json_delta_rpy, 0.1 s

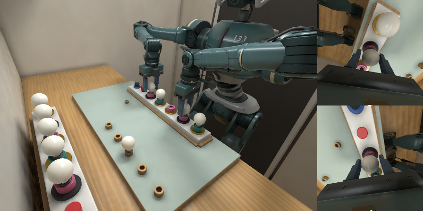R 330 -215 923, 0 0 -100, -100 3 0, 52. L 330 25 925, 0 0 -100, 98 19 0, 52. Base. Camera 775 403 1287, -54 -66 -52, -80 60 5

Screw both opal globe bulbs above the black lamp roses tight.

{"right": {"rotation": {"roll": 0.0, "pitch": 0.0, "yaw": 9.8}}, "left": {"rotation": {"roll": 0.0, "pitch": 0.0, "yaw": 10.0}}}
